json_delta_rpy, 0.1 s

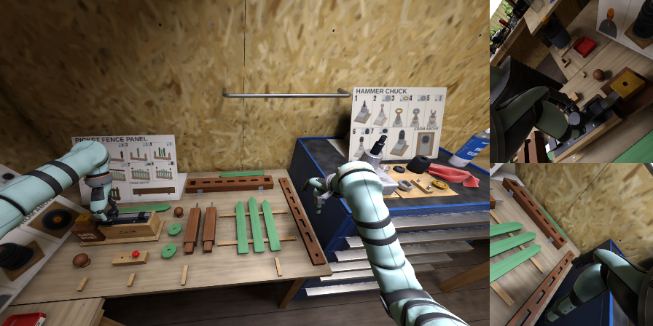R 469 -300 188, 0 0 -100, 100 0 0, 81, tips 13 -10 103, 18 89 104, 3 90 105. L 557 363 136, 24 0 -97, 97 3 24, 22, tips 13 -20 104, 21 -55 106, 6 -55 105. Base. Camera 154 -15 614, 78 -14 -61, -16 -99 2

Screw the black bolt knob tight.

{"left": {"position": {"x": 0.7, "y": 0.2, "z": 0.1}, "rotation": {"roll": 0.1, "pitch": 0.0, "yaw": -3.9}, "grip": 0.09}}
